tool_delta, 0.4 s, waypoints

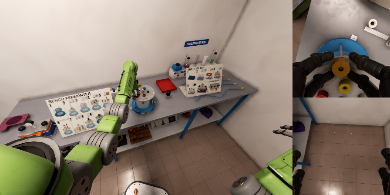R 679 460 172, 53 82 22, 39 0 -92, 126, tips 18 -74 147, 18 74 147, -18 74 147, -18 -74 147. L -102 569 591, 0 100 0, -63 0 78, 23, tips 18 19 147, 18 -20 147, -18 -19 147, -18 19 146. Base. Camera 1579, 0 70 71, 100 0 0

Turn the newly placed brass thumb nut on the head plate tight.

R500500500t500500500i500500500m500500500r500500500 L500500500500500390499t500501500i500500500m500499500r500500500 B500500500
